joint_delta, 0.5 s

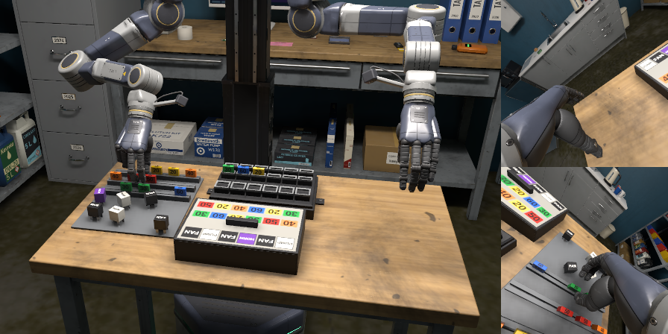R joints 59 57 -101 115 25 -74 59, 458 -159 954, 0 0 -100, 100 2 0, 31, tips 15 24 125, 24 70 125, 7 70 125, -10 40 66, -21 40 60. L joints 76 90 -91 79 88 -52 5, 548 455 1071, 0 -1 -100, -100 -1 0, 96, tips 15 12 123, 21 -106 124, 4 -106 125, -13 -107 122, -28 -104 102. Torso joints 663. Base. Camera 1526 317 1566, -87 -16 -46, -19 98 0

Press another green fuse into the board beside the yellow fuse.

R515470460471457538503483t500509500i500492500m500490500r500500500l500500499
